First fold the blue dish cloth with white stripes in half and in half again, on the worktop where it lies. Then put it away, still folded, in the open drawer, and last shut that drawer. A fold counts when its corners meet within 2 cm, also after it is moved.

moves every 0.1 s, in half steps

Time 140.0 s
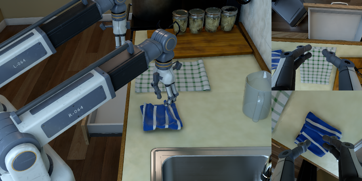C538 R513672460500600500567500426030t500476646i512523647m488523647e493615444 L473655525500600500504500600027t500523645i512479647m488479646e452600511

R503500528500460500500
R502502530500460500500
R502504530500460500500
R502504530502458501500
R502504530502458501500
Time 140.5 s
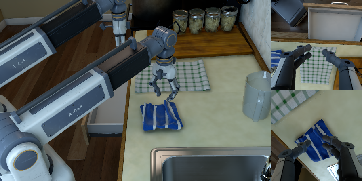C538 R514673468500600500589500455030t500476646i512523647m488523647e495616451 L473655525500600500504500600027t500523645i512479647m488479646e452600511

R502506530500460500500
R502506530500460500500
R503506528502460501500
R503506528502458501500
R502506530500458500500
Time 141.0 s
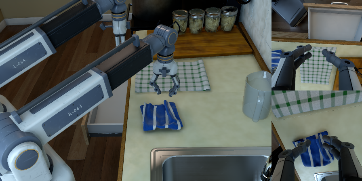C538 R515675475499600500599501489030t500476646i512523647m488523647e497617458 L473655525500600500504500600027t500523645i512479647m488479646e452600511

R502506530501460498500
R503506528501464498500
R501502517500476500500
R500498506
hold
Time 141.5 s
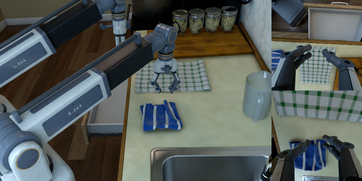C538 R516676480500600499599500510030t500476646i512523647m488523647e498619463 L473655525500600500504500600027t500523645i512479647m488479646e452600511

hold
hold
R501506515
R504514533498500499500
R506520546494500500500
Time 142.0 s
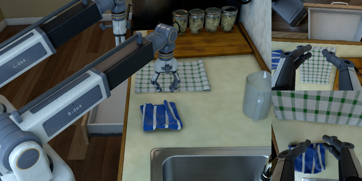C538 R516678483500600499599500510030t500476646i512523647m488523647e499620466 L473655525500600500504500600027t500523645i512479647m488479646e452600511

R507520549494500500500
R508522551494500500500
R508520551494500500500
R508520545
R504516537496500499500
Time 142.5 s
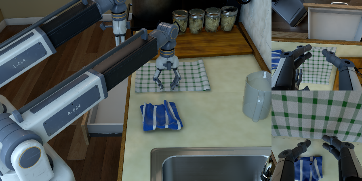C538 R519684496499600493599501510030t500476646i512523647m488523647e502625481 L473655525500600500504500600027t500523645i512479647m488479646e452600511

R501508522
hold
hold
hold
hold
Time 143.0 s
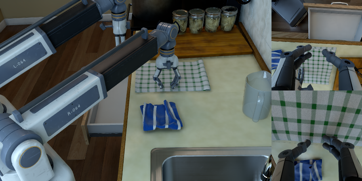C538 R519685499500600492599501510030t500476646i512523647m488523647e502626485 L473655525500600500504500600027t500523645i512479647m488479646e452600511

R497484478504498499500
R491474457509496499500
R488466437513494498500
R487470432511492499500
R488478430506494500500
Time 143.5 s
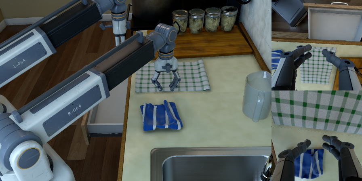C538 R517680487501600500599499515030t500476646i512523647m488523647e499622471 L473655525500600500504500600027t500523645i512479647m488479646e452600511

R489488431
R489496431
R489500433500500500500
R489500437
R491500446
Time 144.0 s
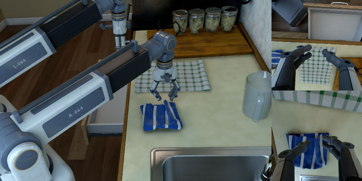C538 R515679471501600500599499515030t500476646i512523647m488523647e495621455 L473655525500600500504500600027t500523645i512479647m488479646e452600511

R494498466
hold
hold
hold
hold
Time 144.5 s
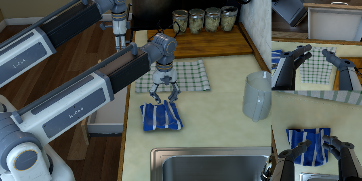C538 R515680468501600500599499515030t500476646i512523647m488523647e495621451 L473655525500600500504500600027t500523645i512479647m488479646e452600511

R496510499
R496524499
R496532499
R498528499
R499516497
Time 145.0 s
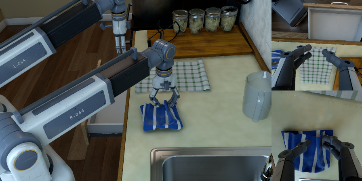C538 R514686468501600500599499515030t500476646i512523647m488523647e494626451 L473655525500600500504500600027t500523645i512479647m488479646e452600511

R499504497
hold
hold
R498498499
R498500499
